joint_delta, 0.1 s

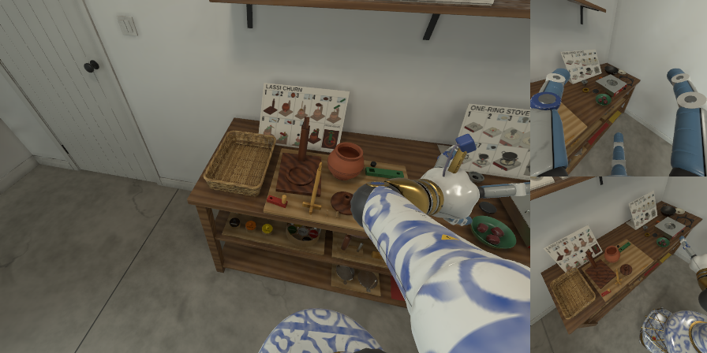R joints 16 -22 16 146 -92 61 -130, 362 -211 493, 41 -90 -16, -89 -35 -27, 142, tips 0 -82 147, 71 41 147, -71 41 147. Torso joints 579. Base. Camera 20 159 825, 70 7 -71, 9 -100 0

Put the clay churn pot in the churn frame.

R490515489486546466611500
